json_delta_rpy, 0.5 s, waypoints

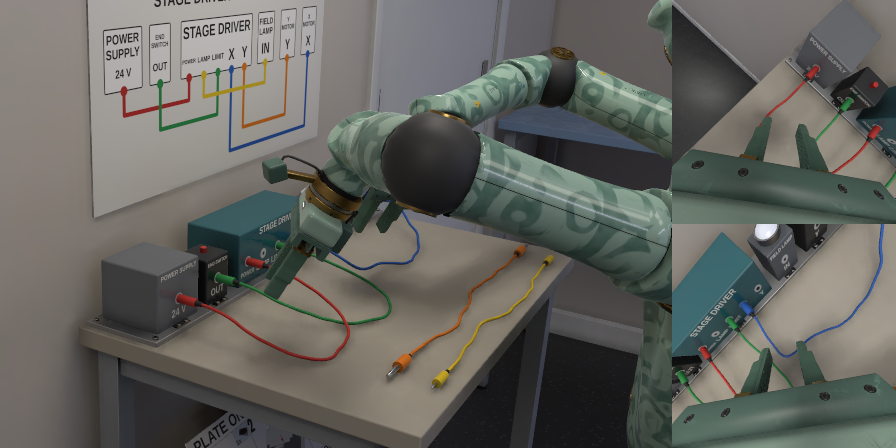R 581 -27 97, 49 -15 -86, -51 -85 -14, 35. L 581 254 96, 45 20 -87, 51 -86 6, 35. Base. Camera 30 1181 541, 43 -84 -32, -88 -47 6

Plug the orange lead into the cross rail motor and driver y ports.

{"right": {"position": {"x": -106.2, "y": -166.5, "z": 1.7}, "rotation": {"roll": -5.1, "pitch": 3.0, "yaw": -32.7}}, "left": {"position": {"x": -114.7, "y": -35.1, "z": 2.2}, "rotation": {"roll": 2.2, "pitch": 0.6, "yaw": 35.5}}, "base": {"forward": -0.1, "left": 0.0, "turn_left": 0.0}}
